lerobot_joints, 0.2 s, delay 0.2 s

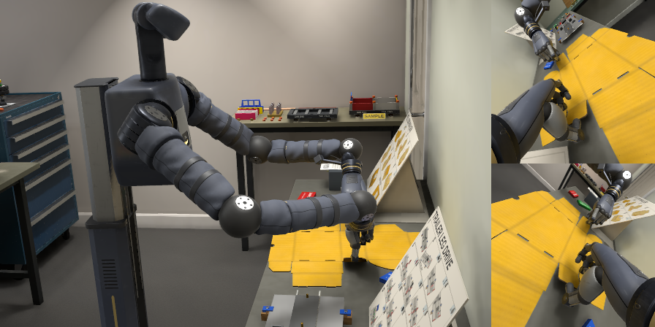R joints 53 33 -61 70 99 -65 -68, 571 -127 34, 1 10 -99, 3 99 10, 30, tips 16 15 107, 16 77 108, 6 44 74, -10 40 66, -21 39 60. L joints 45 23 -35 64 80 -83 -74, 579 134 35, 0 -10 -100, 3 99 -10, 29, tips 17 -16 107, 16 -76 107, 6 -44 75, -10 -40 66, -22 -39 60. Torso joints 714. Base. Camera 447 -1646 736, -9 96 -28, 100 8 -6
{"right_j1.pos": 53.5, "right_j2.pos": 33.0, "right_j3.pos": -61.2, "right_j4.pos": 69.7, "right_j5.pos": 98.7, "right_j6.pos": -65.2, "right_j7.pos": -68.4, "right_grip.pos": 31, "right_thumb_x.pos": 16.3, "right_thumb_y.pos": 15.4, "right_thumb_z.pos": 107.1, "right_index_x.pos": 16.0, "right_index_y.pos": 76.7, "right_index_z.pos": 107.8, "right_middle_x.pos": 6.0, "right_middle_y.pos": 43.7, "right_middle_z.pos": 74.4, "right_ring_x.pos": -9.8, "right_ring_y.pos": 40.2, "right_ring_z.pos": 66.0, "right_little_x.pos": -21.3, "right_little_y.pos": 38.8, "right_little_z.pos": 59.8, "left_j1.pos": 44.6, "left_j2.pos": 22.7, "left_j3.pos": -35.1, "left_j4.pos": 64.4, "left_j5.pos": 80.0, "left_j6.pos": -82.7, "left_j7.pos": -74.1, "left_grip.pos": 30, "left_thumb_x.pos": 16.7, "left_thumb_y.pos": -16.1, "left_thumb_z.pos": 107.0, "left_index_x.pos": 16.2, "left_index_y.pos": -76.2, "left_index_z.pos": 107.3, "left_middle_x.pos": 5.9, "left_middle_y.pos": -43.7, "left_middle_z.pos": 74.7, "left_ring_x.pos": -9.9, "left_ring_y.pos": -39.8, "left_ring_z.pos": 65.7, "left_little_x.pos": -21.6, "left_little_y.pos": -39.1, "left_little_z.pos": 59.9, "t1.pos": 713.6, "forward.pos": 0.0, "left.pos": 0.0, "turn_left.pos": 0.0}

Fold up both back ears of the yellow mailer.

{"right_j1.pos": 51.8, "right_j2.pos": 30.5, "right_j3.pos": -56.9, "right_j4.pos": 68.8, "right_j5.pos": 104.2, "right_j6.pos": -64.6, "right_j7.pos": -71.4, "right_grip.pos": 27, "right_thumb_x.pos": 15.3, "right_thumb_y.pos": 19.4, "right_thumb_z.pos": 106.1, "right_index_x.pos": 15.8, "right_index_y.pos": 76.0, "right_index_z.pos": 107.3, "right_middle_x.pos": 6.0, "right_middle_y.pos": 42.9, "right_middle_z.pos": 74.5, "right_ring_x.pos": -10.2, "right_ring_y.pos": 40.2, "right_ring_z.pos": 66.2, "right_little_x.pos": -21.5, "right_little_y.pos": 38.8, "right_little_z.pos": 59.4, "left_j1.pos": 44.1, "left_j2.pos": 19.9, "left_j3.pos": -31.6, "left_j4.pos": 63.2, "left_j5.pos": 85.3, "left_j6.pos": -82.6, "left_j7.pos": -75.4, "left_grip.pos": 26, "left_thumb_x.pos": 15.7, "left_thumb_y.pos": -19.5, "left_thumb_z.pos": 105.3, "left_index_x.pos": 16.2, "left_index_y.pos": -76.6, "left_index_z.pos": 107.4, "left_middle_x.pos": 6.0, "left_middle_y.pos": -44.0, "left_middle_z.pos": 74.4, "left_ring_x.pos": -10.0, "left_ring_y.pos": -40.5, "left_ring_z.pos": 65.9, "left_little_x.pos": -20.6, "left_little_y.pos": -39.1, "left_little_z.pos": 59.5, "t1.pos": 713.1, "forward.pos": -0.2, "left.pos": 0.0, "turn_left.pos": 0.0}
